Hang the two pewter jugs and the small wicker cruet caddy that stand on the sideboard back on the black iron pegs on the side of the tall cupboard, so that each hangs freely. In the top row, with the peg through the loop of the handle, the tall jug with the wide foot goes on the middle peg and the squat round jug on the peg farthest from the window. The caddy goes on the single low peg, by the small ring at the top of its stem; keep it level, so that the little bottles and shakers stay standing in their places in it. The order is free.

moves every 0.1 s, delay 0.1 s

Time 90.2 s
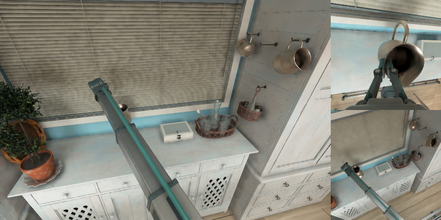C531 R419630464513592537595478523003e422585423 E497531

R564465500505504499500
R564466500506504499500
R564466500506503499500
R564466500506503499500
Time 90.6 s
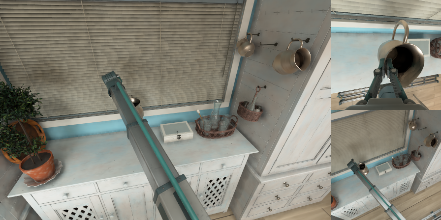C531 R440620464514590541596477517003e441576420 E497531

R564466500506503500500
R564465500506503500500
R564466500506503500500
R564466500506504499500
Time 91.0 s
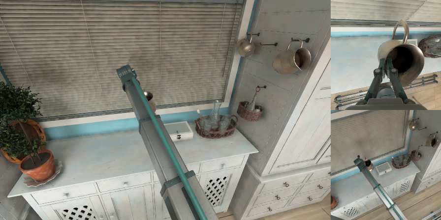C531 R464607464515587547596477513003e465566416 E497531

R564466500505504499500
R564466499506504499500
R564466499506503500500
R564466499506503500500
